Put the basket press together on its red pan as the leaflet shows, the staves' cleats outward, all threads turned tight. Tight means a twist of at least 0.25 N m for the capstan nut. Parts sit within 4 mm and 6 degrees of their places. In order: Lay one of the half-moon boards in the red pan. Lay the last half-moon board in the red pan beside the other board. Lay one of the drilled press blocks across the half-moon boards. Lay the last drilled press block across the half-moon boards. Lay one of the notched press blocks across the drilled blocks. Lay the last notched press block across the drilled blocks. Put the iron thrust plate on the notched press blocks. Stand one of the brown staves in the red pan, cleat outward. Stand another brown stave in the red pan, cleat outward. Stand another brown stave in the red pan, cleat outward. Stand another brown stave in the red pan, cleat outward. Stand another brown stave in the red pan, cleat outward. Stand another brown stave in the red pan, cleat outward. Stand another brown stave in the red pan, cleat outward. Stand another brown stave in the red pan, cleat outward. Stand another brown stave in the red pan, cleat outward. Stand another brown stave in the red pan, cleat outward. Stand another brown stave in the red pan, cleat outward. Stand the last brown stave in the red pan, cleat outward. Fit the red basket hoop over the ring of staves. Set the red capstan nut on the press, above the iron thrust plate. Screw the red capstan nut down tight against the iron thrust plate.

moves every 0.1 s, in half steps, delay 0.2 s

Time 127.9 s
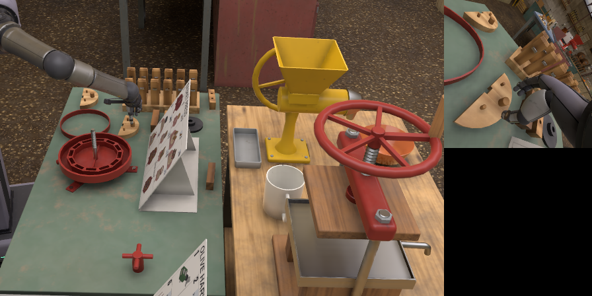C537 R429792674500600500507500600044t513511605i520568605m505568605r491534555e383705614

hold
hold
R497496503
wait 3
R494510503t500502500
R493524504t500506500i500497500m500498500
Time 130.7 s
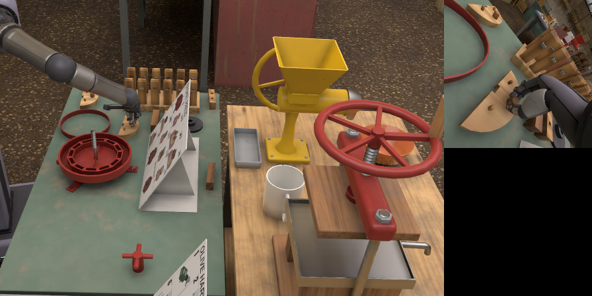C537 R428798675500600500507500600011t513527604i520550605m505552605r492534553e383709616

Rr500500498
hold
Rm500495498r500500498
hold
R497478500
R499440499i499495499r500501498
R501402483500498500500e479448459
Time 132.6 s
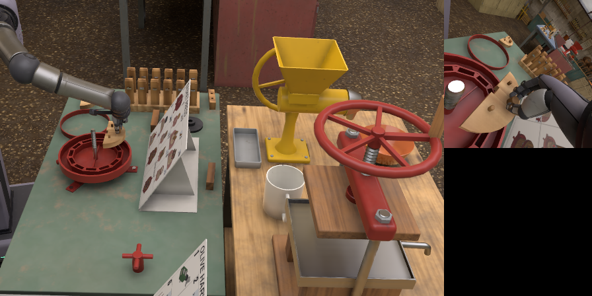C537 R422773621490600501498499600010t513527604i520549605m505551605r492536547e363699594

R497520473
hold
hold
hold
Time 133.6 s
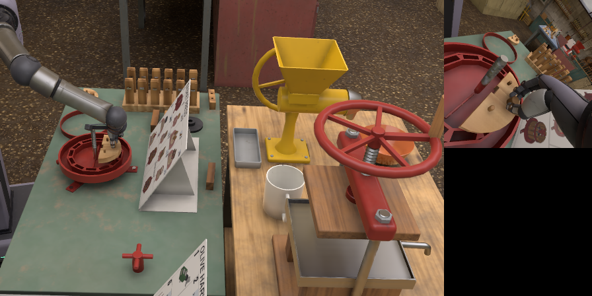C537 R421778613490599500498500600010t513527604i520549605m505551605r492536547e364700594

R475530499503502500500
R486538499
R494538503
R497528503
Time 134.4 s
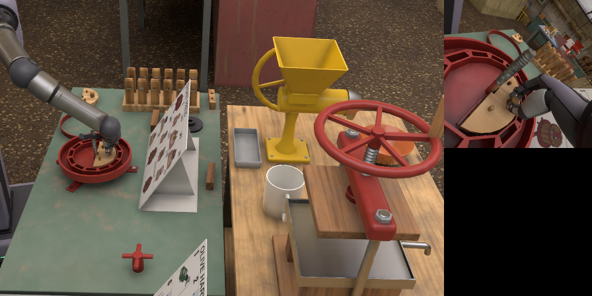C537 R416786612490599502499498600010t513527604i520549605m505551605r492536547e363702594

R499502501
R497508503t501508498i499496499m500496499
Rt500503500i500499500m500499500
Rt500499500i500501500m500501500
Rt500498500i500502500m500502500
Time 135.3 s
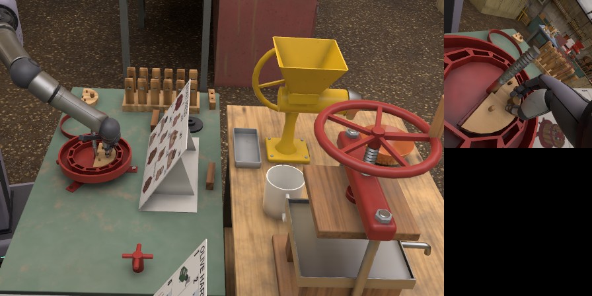C537 R416788612490599502499498600018t513523604i520553605m506555605r492536547e364703594

Rr500498506
Rr500499505
Rt500499500i500501500
hold
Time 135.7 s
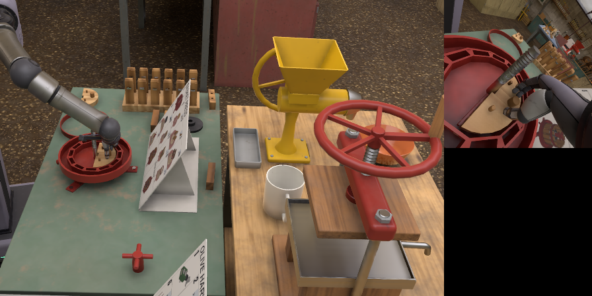C537 R416788612490599502499498600033t513517604i520562605m506562605r492534553e364703594

Rr500500501
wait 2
R499464501
R497432508499500499500
R489416535
R477424570499496496500
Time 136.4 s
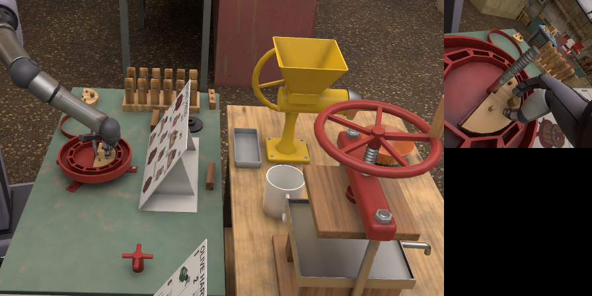C537 R416785612490599502499498600033t513516604i520562605m506563605r492534555e361701593

R467448609499494493500
R460468637499492490500t500499500i500501500m500501500
R456486654499492490500
R452496661499492490500t500498500i500502500m500502500
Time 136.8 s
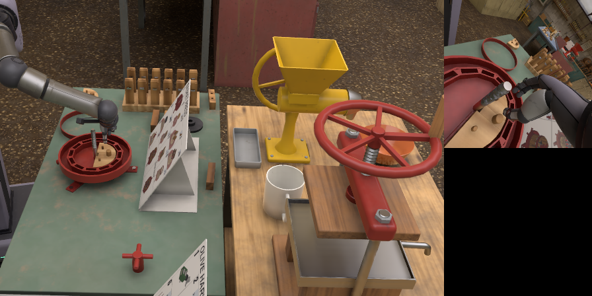C537 R413774624493600501497499600033t513516604i520562605m506563605r492534555e354699589

R449504660500492492500t500498500e523500514
R446510660502494493500t500497500i500503500m500502500e539500522
R445514659502496496500m500502500e554498532
R445516659502496496500t500497500i500503500m500503500e573496547
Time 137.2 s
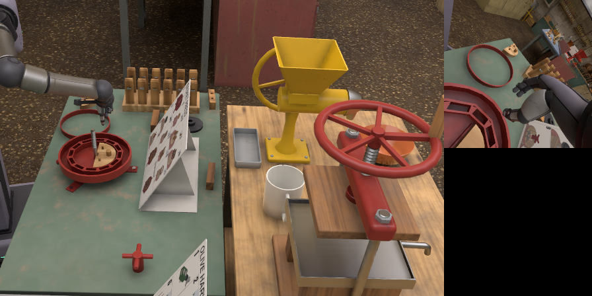C537 R406774649498600499493501600037t512514604i520564605m506565605r492534555e357699590

R443518660e585494560
R442522659e593496578
R441524657e602494597
R441526657e602494615
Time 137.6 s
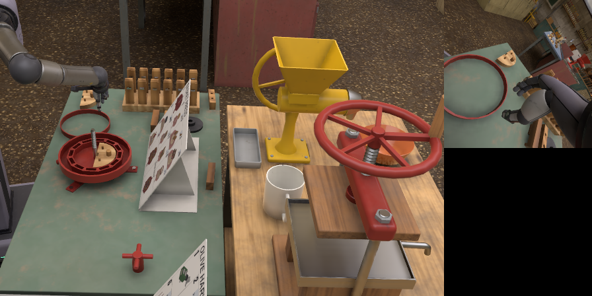C537 R397777675500600499491501600043t512512604i520567605m506567605r492534555e370698599

R442528656e597502630
R439530656
R439536650e562550633
R441542640e543570621
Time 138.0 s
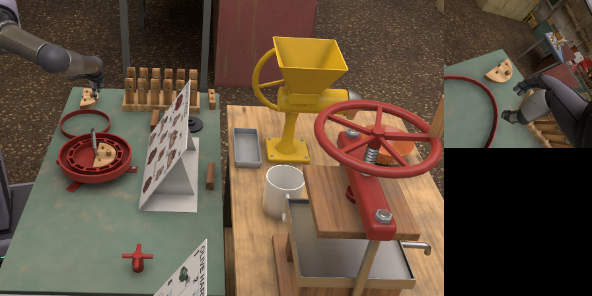C537 R388781701500600499490501600043t512511604i520567605m506568605r492534555e386698619

R457552607
R473558568
R489544535
hold
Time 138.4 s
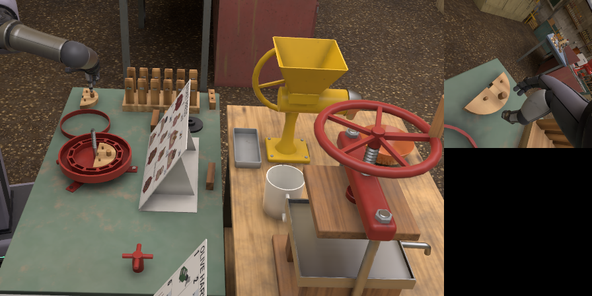C537 R380788722500600500490500600043t512511604i520567605m506568605r492534555e392709636

R498508504
hold
R499502501
hold
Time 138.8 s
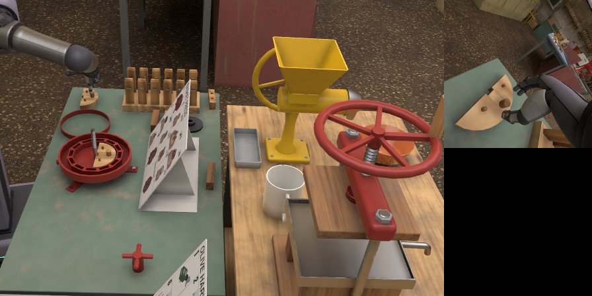C537 R379792724500600500491500600043t512511604i520567605m506568605r492534555e392712638

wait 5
R500500500
hold
hold
hold
R499512501t500504500i500496500m500496500
R499524501t500505500i500498500m500498500
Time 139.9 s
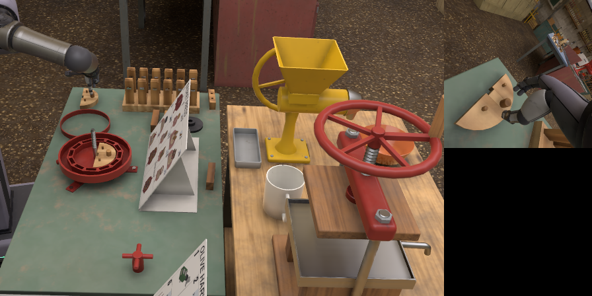C537 R379793724500600500491500600043t512511604i520567605m506568605r492534555e392712638

R499534501t500504500i500497500m500497500
R499536501t500505500i500495500m500495500
R499526501t500504500
Rt500501500i500498500m500498500
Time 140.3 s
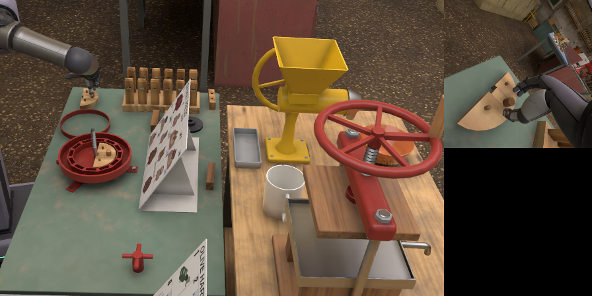C537 R379797724500600500490500600035t512516604i520564605m506564605r492534555e391714639

Rt500504499i500497499m500498499
Rt500502500i500496500m500497500
Rt500504500i500495500m500495500
Ri500496500
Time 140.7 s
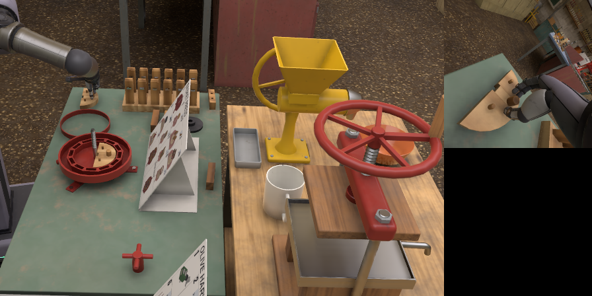C537 R379799724500600500491500600027t513520604i520559605m506560605r492534555e391716639

Rt500504500i500495500m500495500
Rt500504500i500495500m500495500
Rt500504500i500495500m500495500
Rt500504500i500495500m500495500
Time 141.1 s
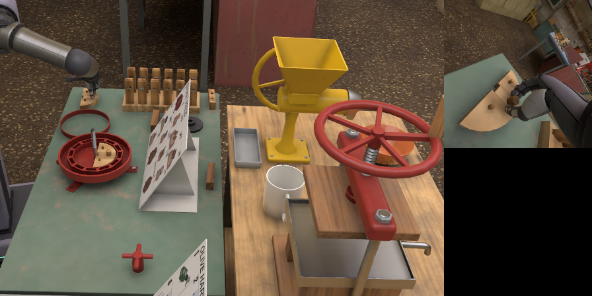C537 R379799724500600500491500600017t513523604i520553605m506554605r492534555e391716639

Rt500504500i500495500m500495500
Rt500501500i499499500m500499500
Rt500506498i499498498m499498498r500500499
Rt501511497i499496498m499497498r500500497
Rt501512496i499495498m500496498
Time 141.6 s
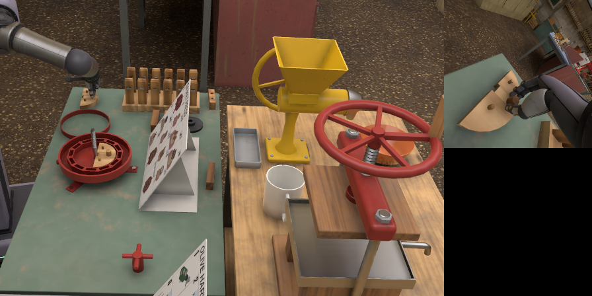C537 R379799724500600500491500600013t513525605i520550606m506551606r492534555e391716639

Ri499494499m500495498
Ri499494498m500494498r500500498
Rt501510497r500500498
Rr500500498
hold
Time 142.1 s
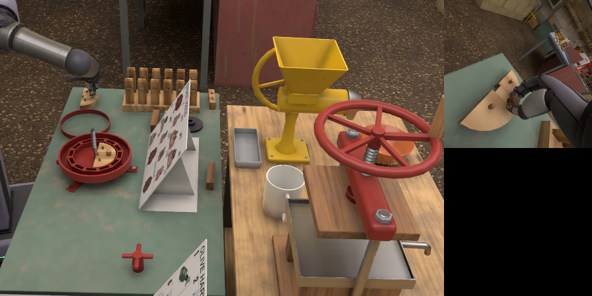C537 R379799724500600500491500600011t513527604i520550605m505550605r492534551e391716639

Rm500495498r500500498
hold
R499478501
R499440501r500501498
R500398500500504500500
R503364497500508500500
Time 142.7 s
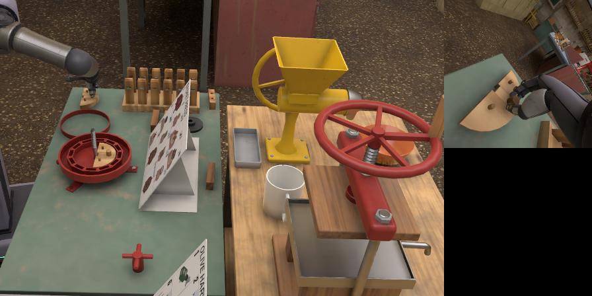C537 R379796724500600500491500600011t513526604i520550605m505550605r492534549e391714638

R516354491499528501500
R536360478499558501500r500501499e486448437
R558386466500590503500e478478425
R574418454500614503500e476504435
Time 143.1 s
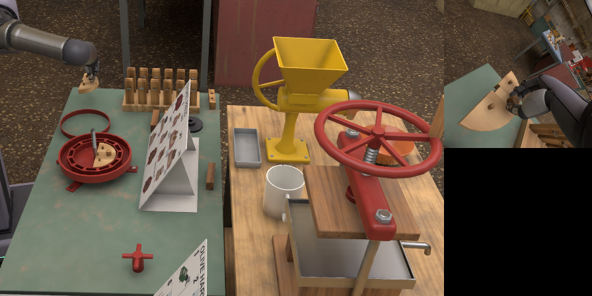C537 R382774723500600500504500600011t513526604i520550605m505550605r492535547e391702631

R578450443503628503500e478516449
R568472432503634503500
R552490417504636502500
R533502402503636500500
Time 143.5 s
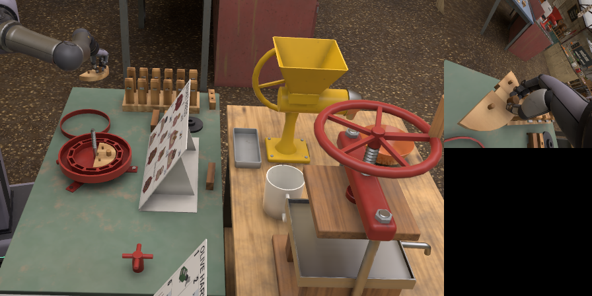C537 R393763714497600501566501576011t513526604i520550605m505550605r492536547e387703622

R516514387504636499500e484532479
R500524375504636499500e481538477
R485532365503636497500e480536475
R473538354503634497500e483508475
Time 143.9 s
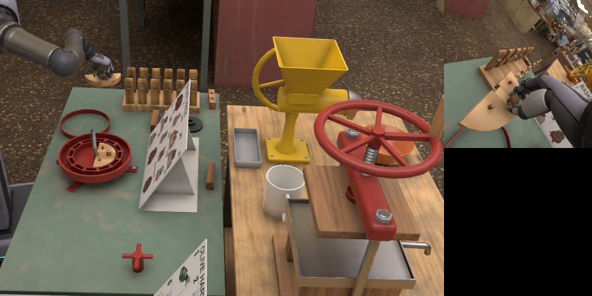C537 R398765697499600506600500509011t513526604i520550605m505550605r492536547e385707618

R464542348500632497500e479502468
R460542347500630497500e468506453
R459540345500624497500e450514440
R459536342500618497500
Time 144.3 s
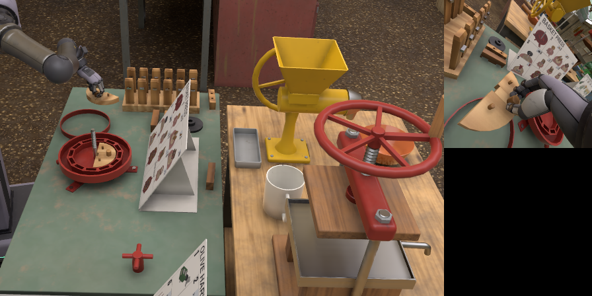C537 R393771672505600507579500438011t513526604i520550605m505550605r492536547e381709612

R462526340499608499500
R468516337499598499500
R478498339499578499500
R489480340499554499500
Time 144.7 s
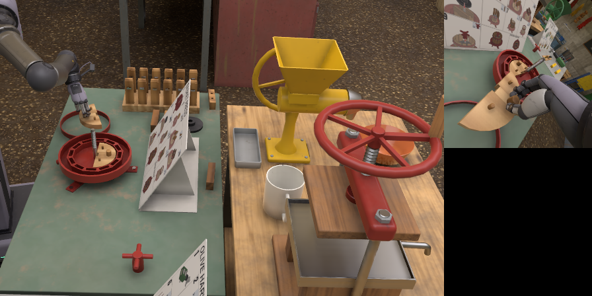C537 R388776646510599503527500404011t513526604i520550605m505550605r492536547e368708599

R498470350500532500500
R505472363
R506494394
R506526432
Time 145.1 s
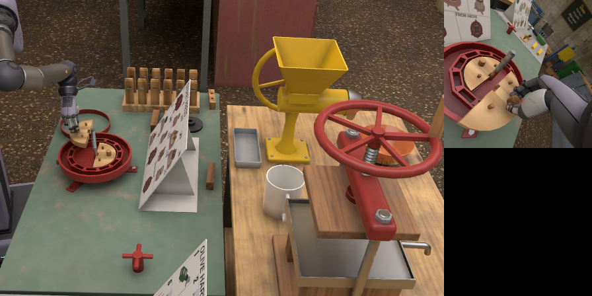C537 R387773621510599501502501400011t513526604i520550605m505550605r492536547e346701586

R503542468
hold
R501516499
hold
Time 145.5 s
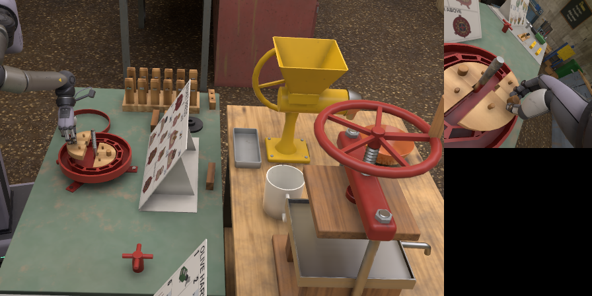C537 R387777612510599500502500400011t513526604i520550605m505550605r492536547e340699584

hold
hold
hold
hold
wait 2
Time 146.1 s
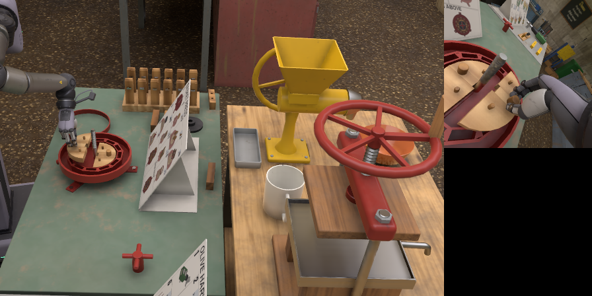C537 R387778612510599500502500400011t513526604i520550605m505550605r492536547e341700584

hold
R500496503
hold
hold
R500498503
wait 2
R511504503499498501500
R521510502497496503500
R528516504496496504500
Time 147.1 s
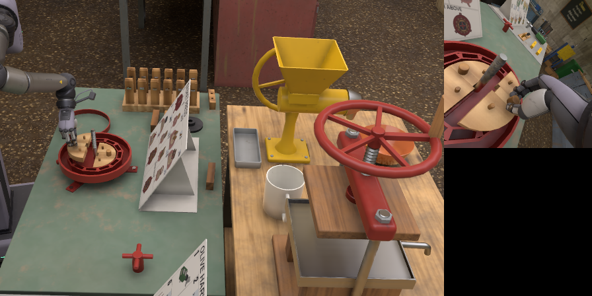C537 R388778612510599500502500400011t513526604i520550605m505550605r492536547e341700584

R527520503
R518524502497498503500
R510528502
R501532501
